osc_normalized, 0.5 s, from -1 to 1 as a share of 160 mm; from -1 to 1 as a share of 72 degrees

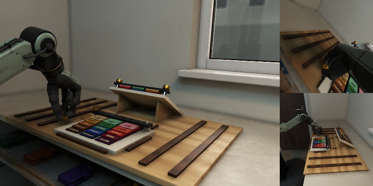R 448 -65 54, 0 0 -100, 100 6 0, 17, tips 19 39 148, 30 75 149, 8 76 149, -13 50 69. Camera -167 -533 277, 93 31 -20, 32 -95 3

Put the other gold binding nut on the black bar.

[0.027, -0.337, 0.262, 0.002, 0.001, 0.070, 0.95, 0.001, 0.011, -0.003, 0.003, -0.013, -0.001, 0.005, -0.007, -0.002, 0.000, 0.000, 0.000]
